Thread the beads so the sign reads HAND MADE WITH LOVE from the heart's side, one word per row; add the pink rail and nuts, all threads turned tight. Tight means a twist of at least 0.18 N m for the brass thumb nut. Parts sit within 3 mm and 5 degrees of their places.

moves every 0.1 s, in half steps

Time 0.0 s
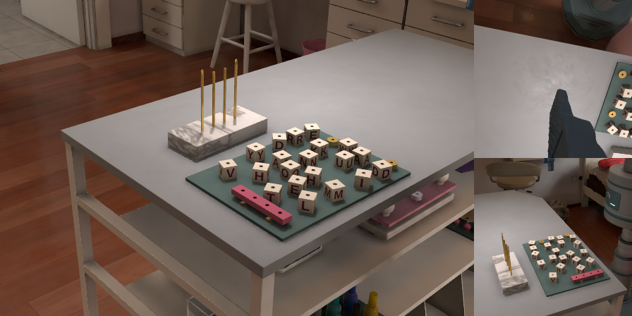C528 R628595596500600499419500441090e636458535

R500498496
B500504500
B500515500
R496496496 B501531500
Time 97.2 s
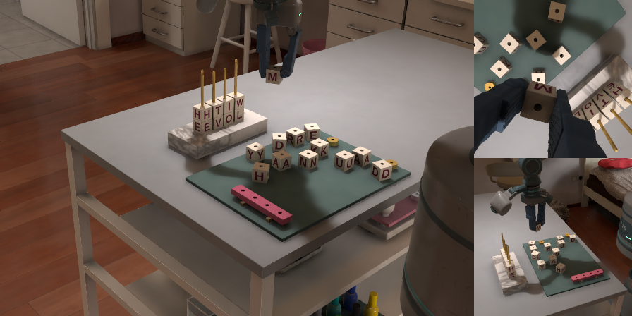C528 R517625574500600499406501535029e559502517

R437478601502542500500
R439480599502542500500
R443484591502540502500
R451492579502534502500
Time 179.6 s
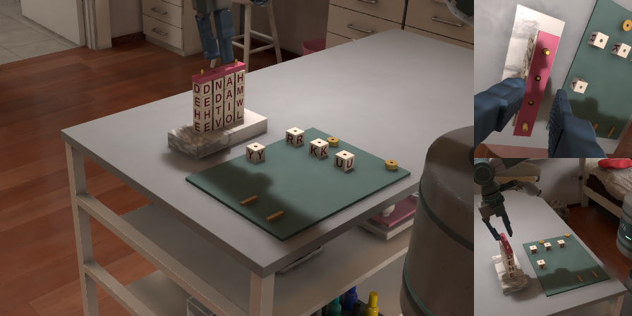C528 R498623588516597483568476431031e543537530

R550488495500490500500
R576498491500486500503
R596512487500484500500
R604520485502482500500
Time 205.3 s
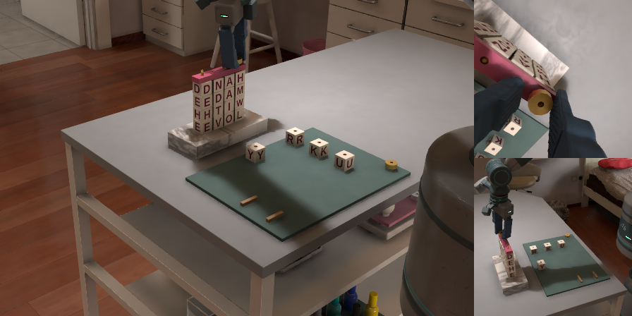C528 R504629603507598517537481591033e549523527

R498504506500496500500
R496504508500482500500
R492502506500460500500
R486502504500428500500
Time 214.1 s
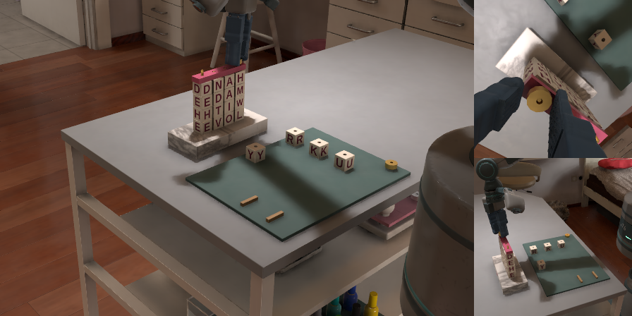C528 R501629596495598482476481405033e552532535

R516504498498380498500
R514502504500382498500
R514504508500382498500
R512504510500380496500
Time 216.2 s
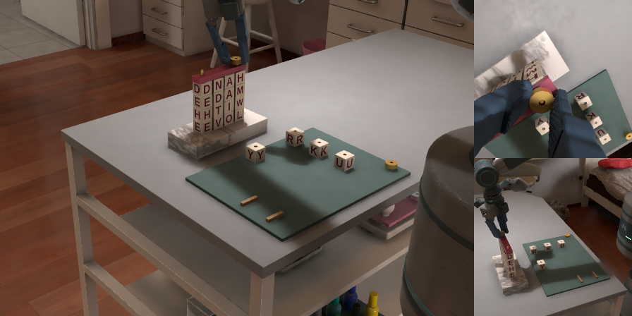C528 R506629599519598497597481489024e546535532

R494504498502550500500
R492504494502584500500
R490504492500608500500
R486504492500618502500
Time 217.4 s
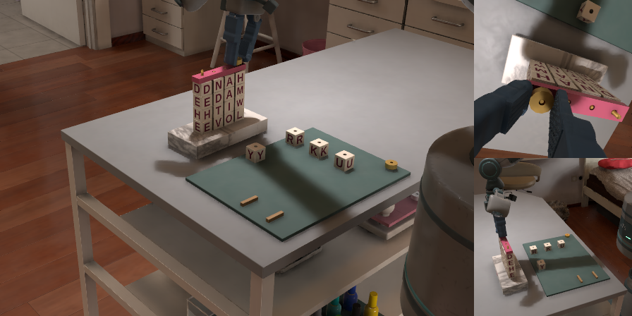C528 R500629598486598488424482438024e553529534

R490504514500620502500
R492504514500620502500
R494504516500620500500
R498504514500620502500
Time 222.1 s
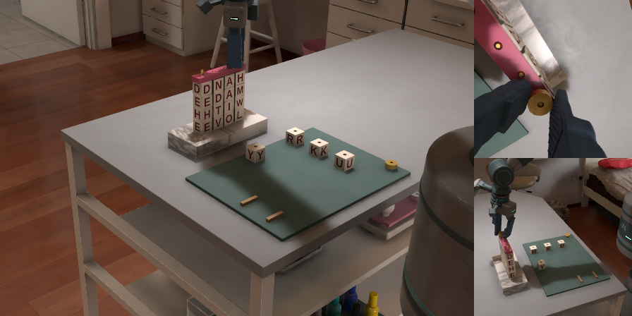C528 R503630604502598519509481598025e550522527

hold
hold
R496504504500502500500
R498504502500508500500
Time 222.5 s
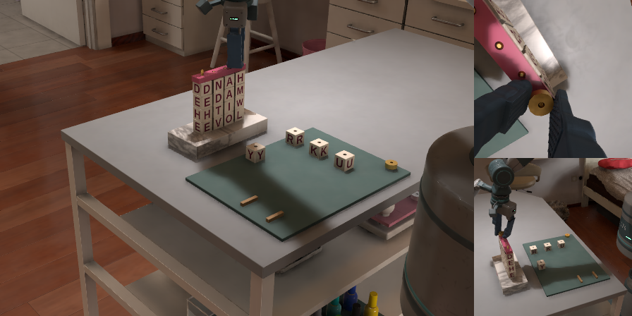C528 R503630604502598519509481598025e550522527

R498504502500512500500
R498504502502514500500
R498502502502514500500
R498502502500512500500
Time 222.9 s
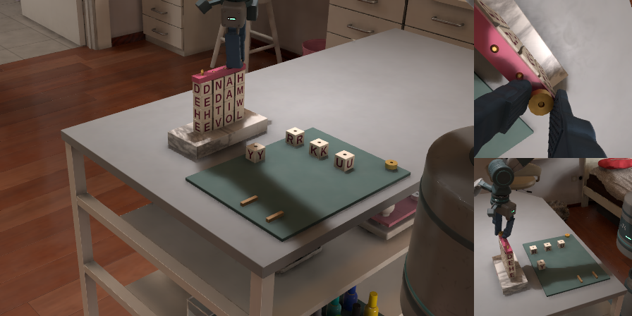C528 R503630604503598519517481597025e549522527

R498500502500510500500
hold
hold
R496502502500504500500
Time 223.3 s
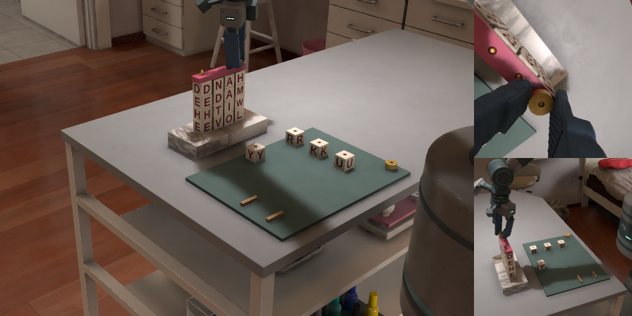C528 R503629604504598519520481596025e549522527

R498504502500506500500
R498504502500508500500
R498504502500508500500
R498504502500508500500
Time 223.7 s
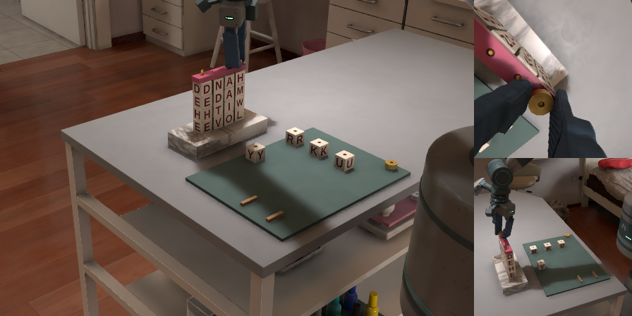C528 R503629604505598518524481595025e549522527

hold
R498504502502504500500
hold
hold
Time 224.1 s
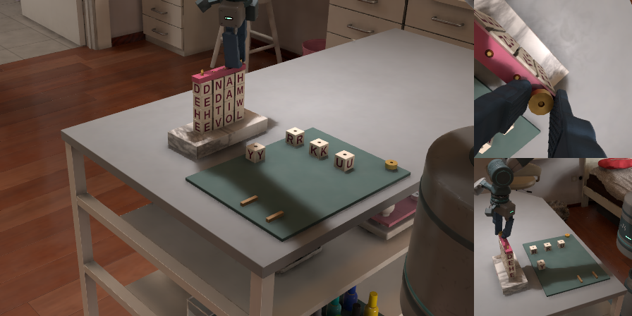C528 R504629604505598518526481595025e549522527

hold
R496504502500502500500
R496504502500504500500
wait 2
R496504502500502498500
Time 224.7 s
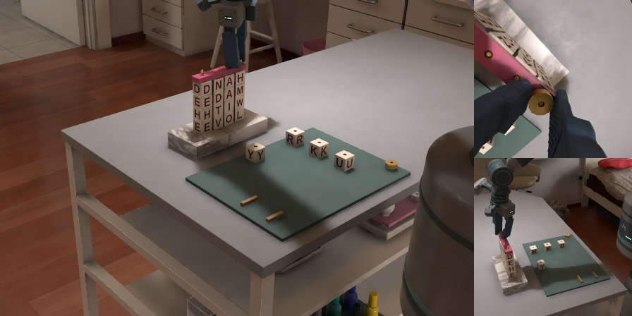C528 R504629604505598518527481594025e549522527

R498504502500504498500
hold
hold
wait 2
R496502502500502500510
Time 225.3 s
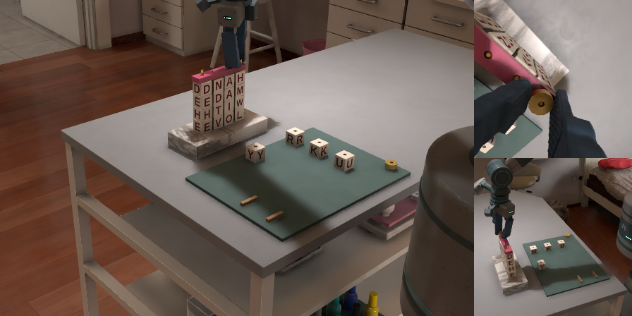C528 R504629604506598518528481594025e549523527

R496500502500502500505
hold
hold
hold
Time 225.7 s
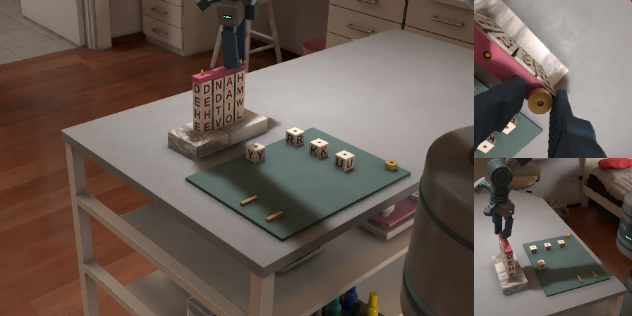C528 R504629604506598518529481594030e549523527

hold
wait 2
R498490504
R500478504
R502468500500496500500
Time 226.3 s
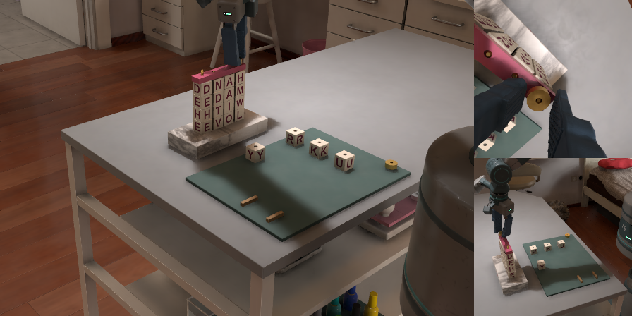C528 R504627604506598518529481594030e549522527

R508470494500490500500
R524476484500474500500
R542488472500458500504
R556500461500446500500
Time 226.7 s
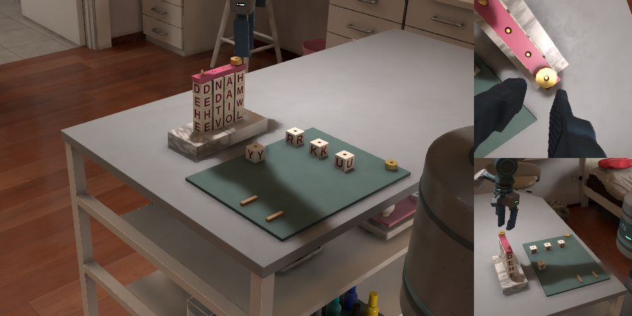C528 R509621601502598519512481597032e554512523

R562510457500440500500
R564518455500436498500
R564522455500434498500
R567524453498434500500
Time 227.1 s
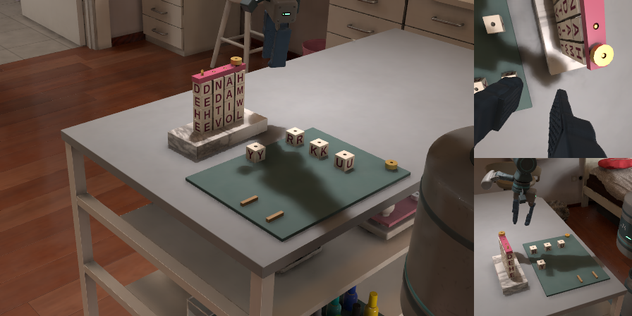C528 R523624592494598519468480593034e564501519

R567524453498436500500
R566526455498436498500
R566526455500436498500
R567528453498434498500
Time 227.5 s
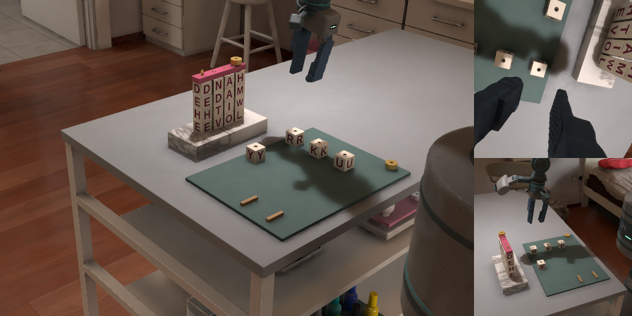C528 R537629582486598514430480569034e572496518

R567526453498434498500
R567528453498434498500
R569530453498434500500
R569532453498434500500
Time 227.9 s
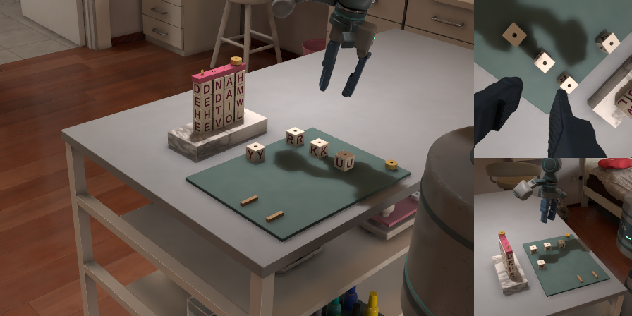C528 R552634572482598506407480530034e580493519

R569534453498434498500
R567536451498434498500
R569540451498434498500
R569546453500434498500
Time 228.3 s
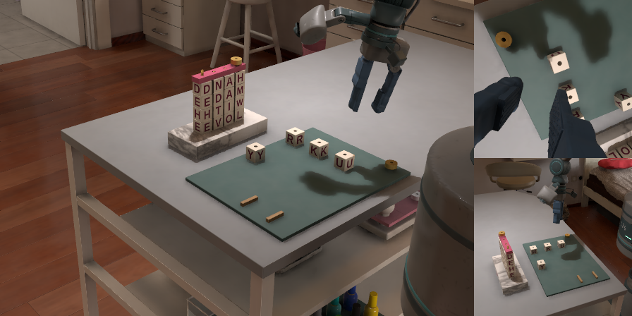C528 R566641562481598497403480485034e587494522

R568554455500436498500
R558562457498444498500
R548564465498454498500
R528556478498470498500
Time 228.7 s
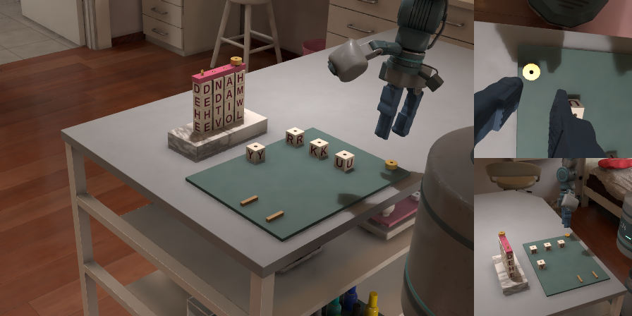C528 R579652554483598490417480448034e592500530

R512542490500486498500
R502524498
R500510500500500498500
R498502502
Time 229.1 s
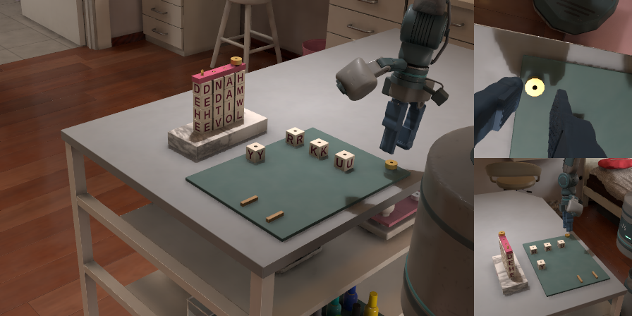C528 R581658552484598489420481443034e593504533

hold
R496502502500498500500
R498504500500490500500
R500508500500480500500
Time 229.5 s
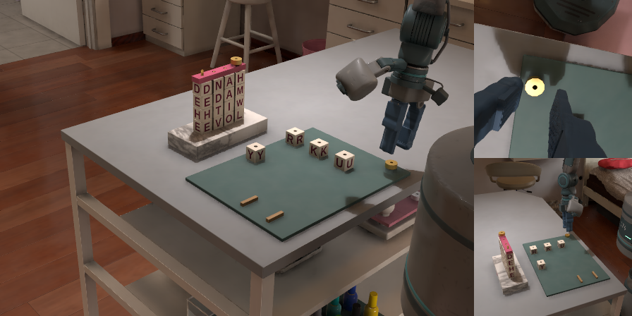C528 R581658552484598489422481440034e593504533

R500512500500472498500
R500518500500470498500
R500530500500480498500
R500542500498490500500
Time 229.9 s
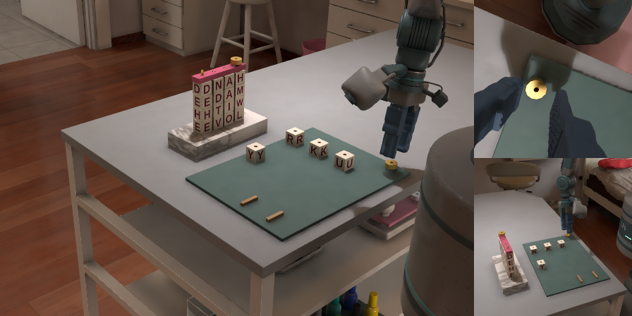C528 R582661552487598486434481427034e592508536

R498542500
R498534502500500500500
R500518504
R502508506
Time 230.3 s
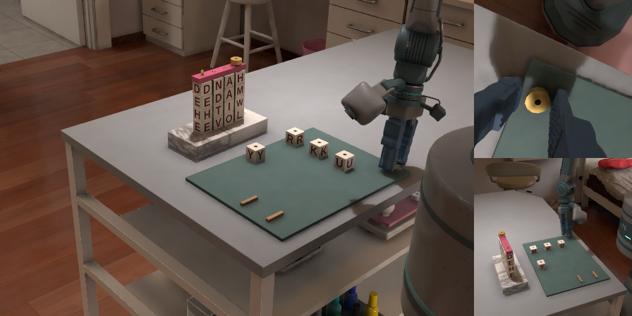C528 R582668552487598485435481426034e591513540

hold
hold
R496500502500500500480
hold
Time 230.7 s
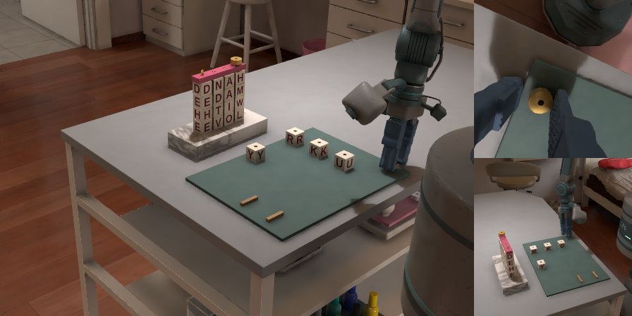C528 R582668553487598486435481427034e592513540

R498502502
hold
hold
hold
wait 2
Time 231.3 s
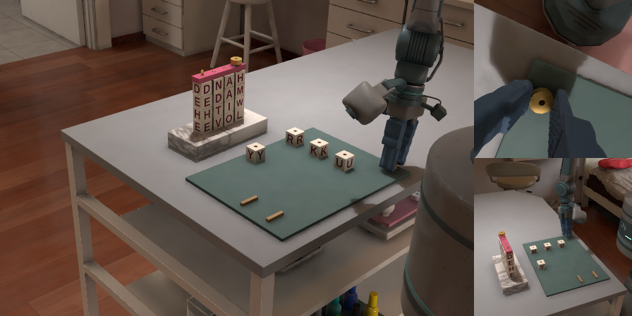C528 R583668553487598486435481427024e592513540

R498474502
R494446502500498498500
R484422504500492498500
R470418506498484500500
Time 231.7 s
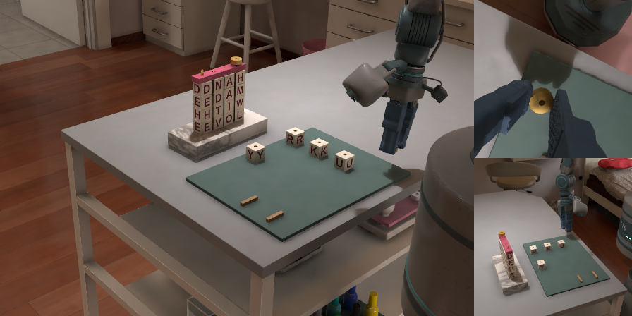C528 R581656553488598486438481424024e591505534

R450418515498470500500
R432422519498458500500
R414432523500446498500
R404442527500440500500
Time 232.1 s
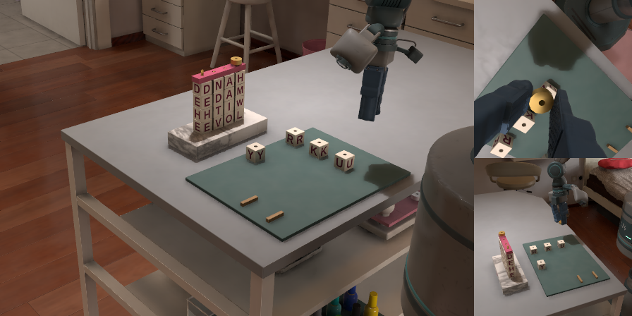C528 R567640557494598483465482408024e584496524

R398454529500436500500
R396462531498436500500
R394470531498436500500
R394476531500436500500
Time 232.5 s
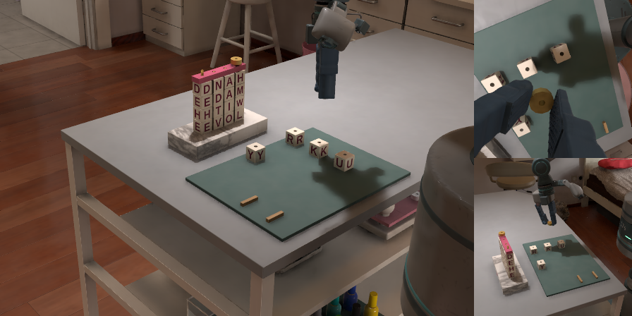C528 R546632563502598480509480402024e572498521

R396478529500434502500
R396478529500434500500
R396480531500436500500
R394482531502436500500
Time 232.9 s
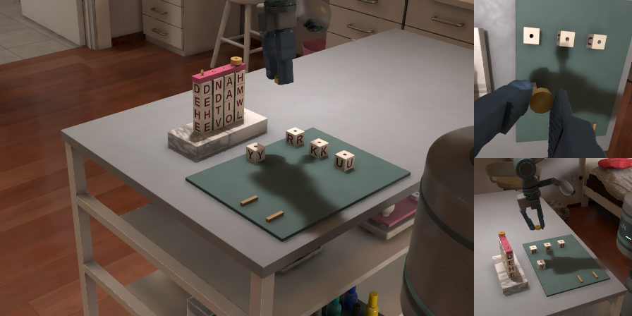C528 R525627568511598483553480417024e560505520

R396482533502436502500
R394480533502436502500
R394482533500436500500
R396484531500436500500
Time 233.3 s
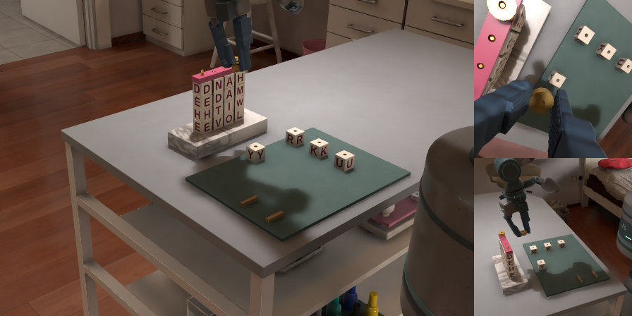C528 R504623574517598489584480450024e548515520

R404490529502442500500
R416496527502450502500
R438504521502462502500
R458512516502476502500
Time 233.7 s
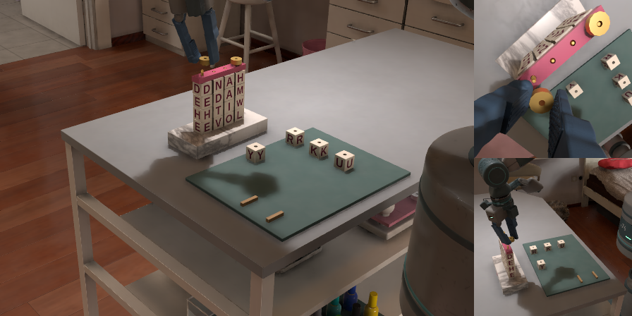C528 R489622579519598496596480480024e539527521

R478510508502488500500
R490508504500496500500
hold
hold
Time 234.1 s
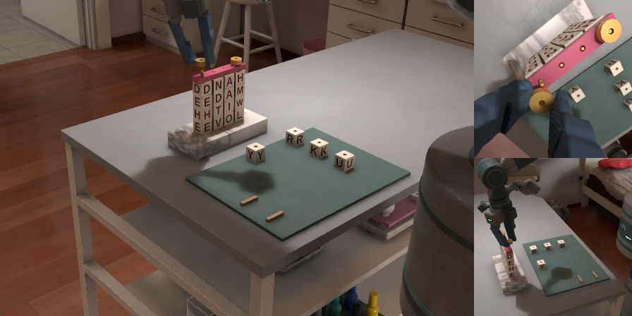C528 R488623579519598497597481483024e537530521

R498506510
R500510518
R500516516
R498518510
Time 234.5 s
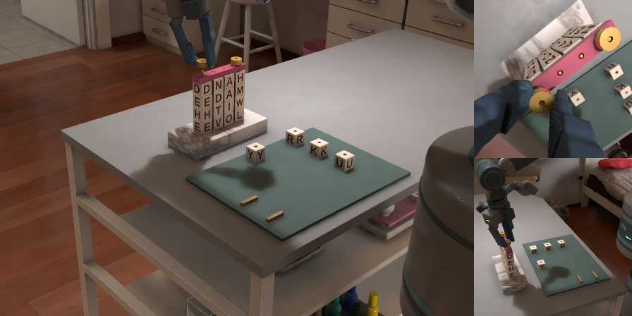C528 R488624582519598496597481483024e537532522

hold
R496506502
hold
hold
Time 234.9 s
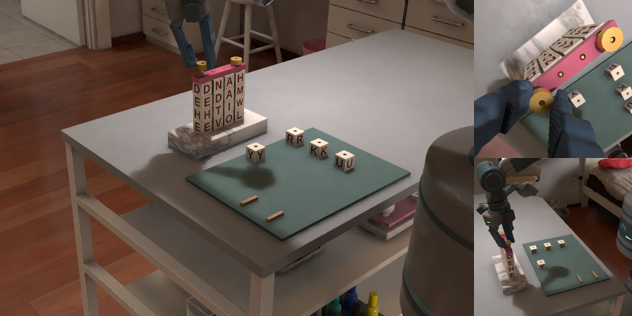C528 R488625582519598497597481483024e537532522

R496508502
R496514502
R496518502
R496518502
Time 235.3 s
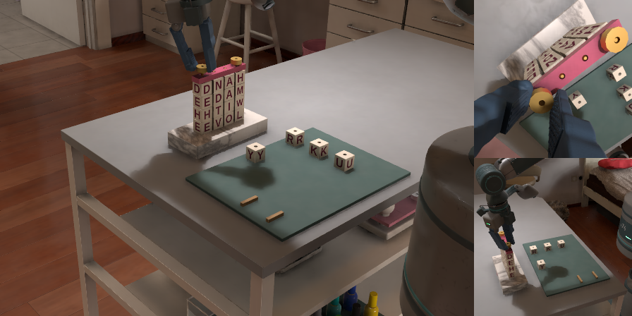C528 R488627582519598497597481483024e537533523

R496512502
hold
hold
R496508498500524500500
R494506496500550500500
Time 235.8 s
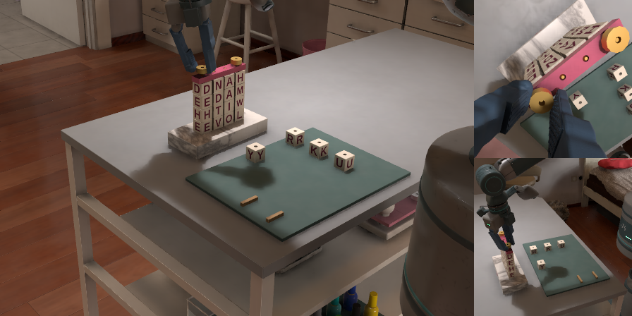C528 R488628582519598496596481478024e537534523

R492506494500580500500
R488506492500602502500
R486506492500614502500
R484506494500616502500
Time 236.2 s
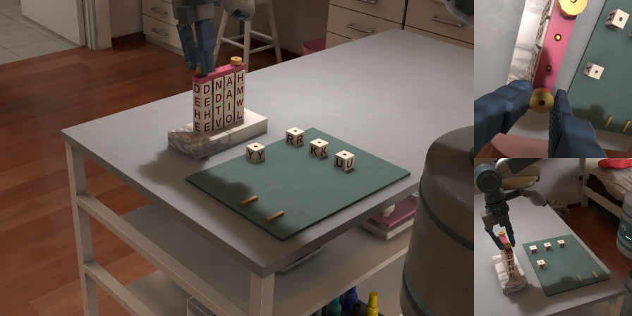C528 R487628580512598486562481423024e538536525

R482506498498616500500
R480506500498616502500
R480506504500616502500
R480506506500616502500
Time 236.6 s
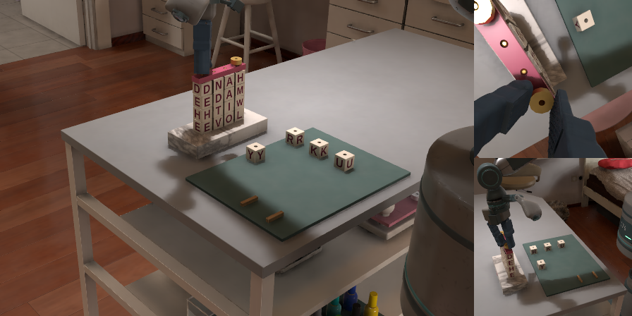C528 R484628579497598481486481403024e542532527

R480506510500616500500
R482506512500616500500
R484506516502616502500
R488506516502614502500
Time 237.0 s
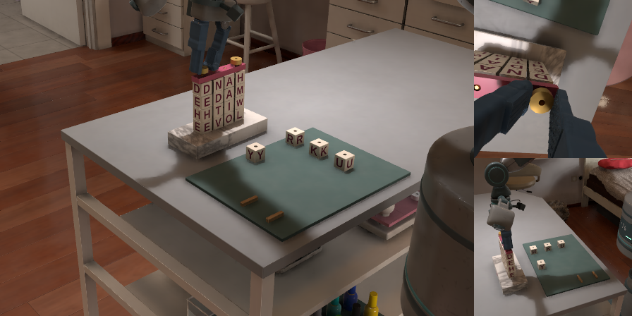C528 R482628581485598489418481445024e545525525

R490506518502614502500
R492506520502614502500
R496506520502614500500
R500506518502614500500
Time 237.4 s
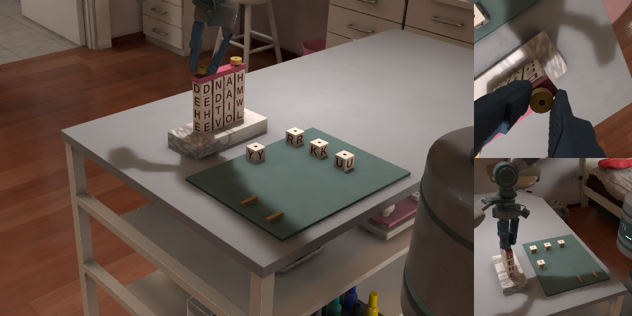C528 R481628583482598504404482522024e545519521

R502506518502616502500
R504506516502616502500
R506506514502614500500
R508506510502614500500
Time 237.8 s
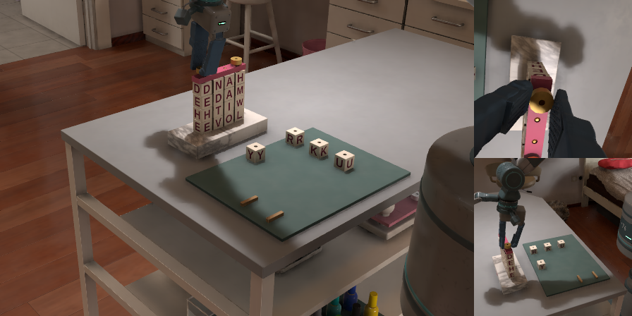C528 R483628585491598516451481585024e543518518

R510506508500614500500
R510506506500612500500
R508506504500592498500
R504506502502568498510
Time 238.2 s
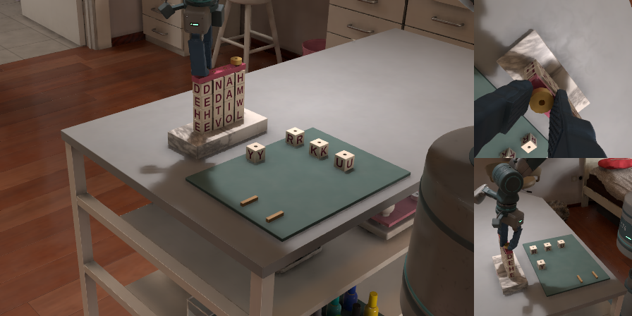C528 R485628586504598518524482595024e540521518

R502506502502538498509
R498506504
hold
R496502500500498500500
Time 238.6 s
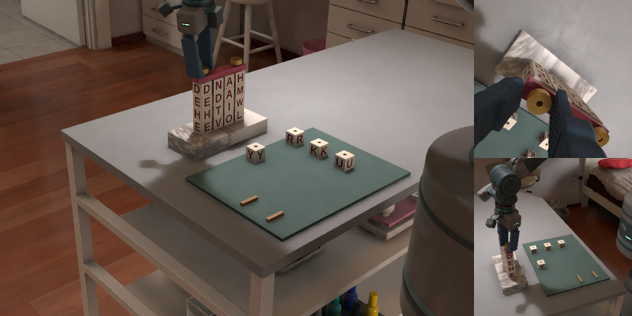C528 R486628586508598518539481590033e539523518

R498502502
R498504506500492500500
R494504508500474500500
R488504506500450500500
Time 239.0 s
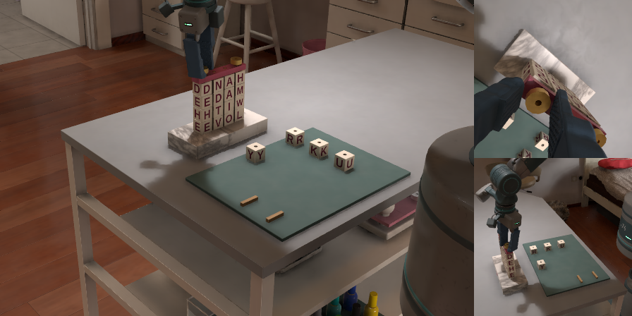C528 R486628587506598518532481593033e540522518

R484502504500422500500
R482502502500398500500
R480502500500388500500
R482504496500386500500
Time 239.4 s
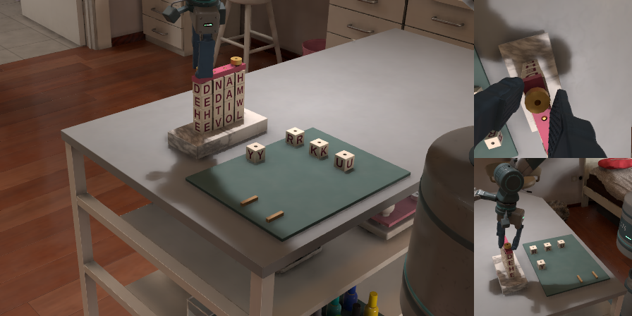C528 R483628587494598518468481593033e542519518

R482504494500386500500
R484502490500384500500
R486502488500384500500
R490504486498386500500
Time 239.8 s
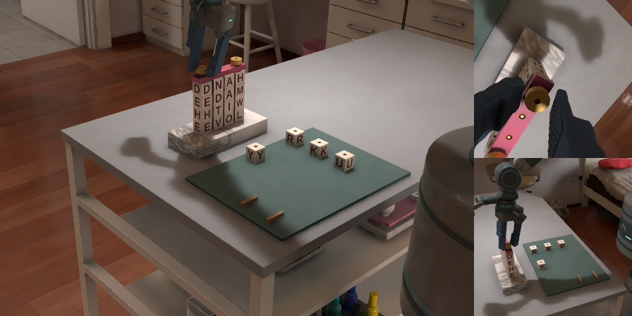C528 R481628585484598508410482540033e545519520

R494504484498386500500
R496504484498384500500
R500504484498384500500
R504504486498386500500
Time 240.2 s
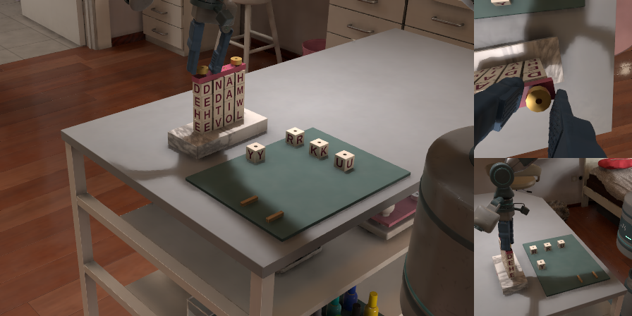C528 R480628581483598493409482462033e545523524

R506504488498386500500
R510504490498386500500
R512504492498386498500
R512504496498386498500
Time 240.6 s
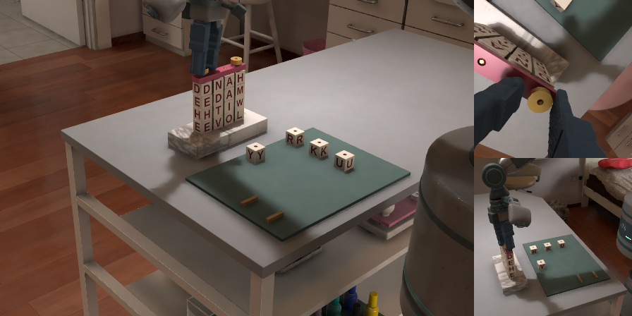C528 R483628579493598483466481408033e543529526

R512506498500384498500
R514504504500384498500
R514504506500386498500
R510504510500386498500
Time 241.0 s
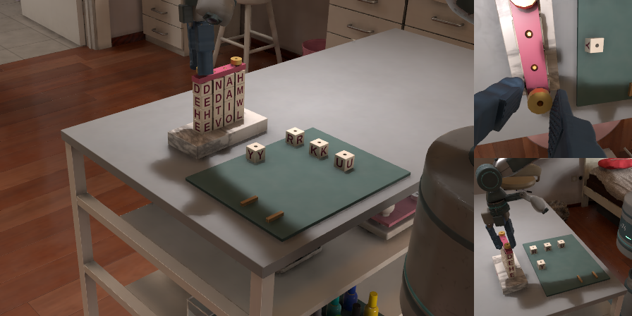C528 R487628579508598483544481412033e540534526

R508504512500386498500
R506504514502386496500
R504502516502386498500
R500502518502386498500
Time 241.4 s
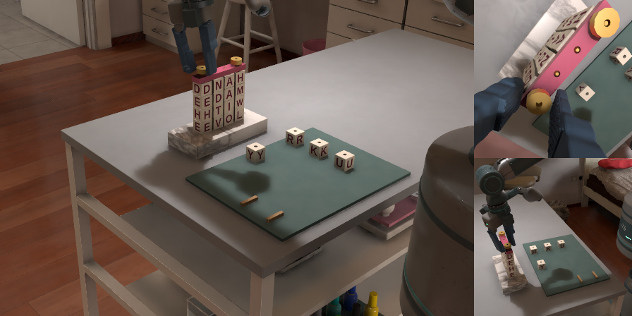C528 R489628581518598494594482472033e537534523

R498502520500386498500
R494502518502388498500
R492504514502408498500
R492502510502434500500
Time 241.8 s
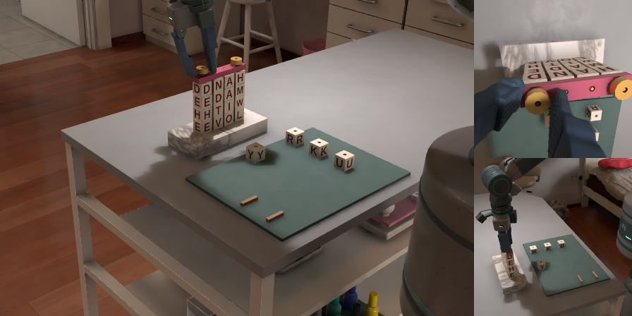C528 R489628585517598508587481545033e537528520

R492504508502464500500
hold
hold
hold
